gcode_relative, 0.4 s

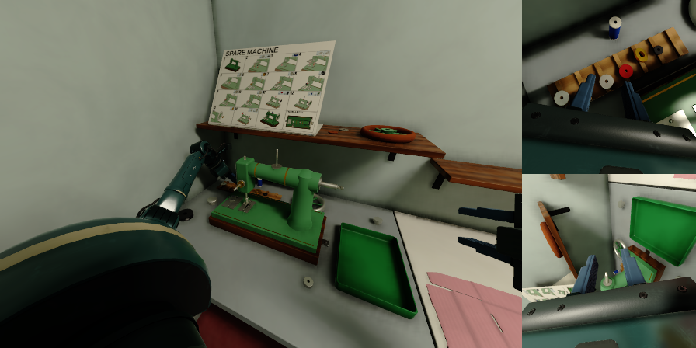R 475 -32 1065, 72 48 -50, -41 -29 -86, 37. L 507 633 883, 61 -10 -79, -30 -95 -11, 42. Base. Head 44 27. Camera 95 64 1267, 64 62 -46, 70 -72 0

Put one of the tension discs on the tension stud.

T2 G91 G1 X11.4 Y2.0 Z-25.5 A-4.6 B3.8 C5.5 S41.9
